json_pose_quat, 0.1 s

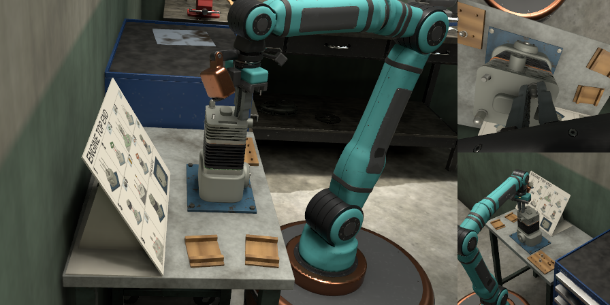R 410 135 230, 0 0 -100, -42 91 0, 12. Camera 665 1305 728, -17 -88 -45, -98 15 9
{"arm": {"position": [0.410, 0.135, 0.230], "rotation": [0.000, 0.215, -0.977, -0.002], "gripper": 0.012}}

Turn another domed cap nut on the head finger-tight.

{"arm": {"position": [0.410, 0.136, 0.230], "rotation": [0.000, -0.072, -0.997, -0.002], "gripper": 0.000}}
